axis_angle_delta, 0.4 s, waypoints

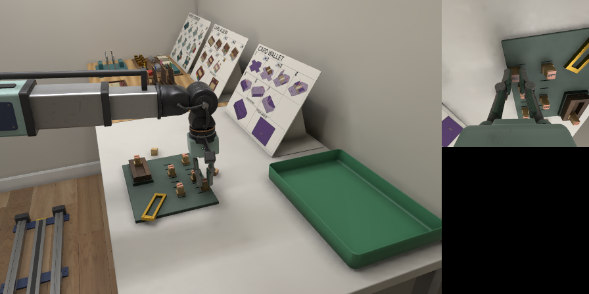R -7 -671 844, 0 0 -100, 9 100 0, 15. Base. Camera -765 -445 1367, 83 -30 -47, -35 -94 -2

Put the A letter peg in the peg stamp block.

position: 1.4 1.4 4.2; rotation: 0.10 0.00 0.99 0.5; gripper: 0.7
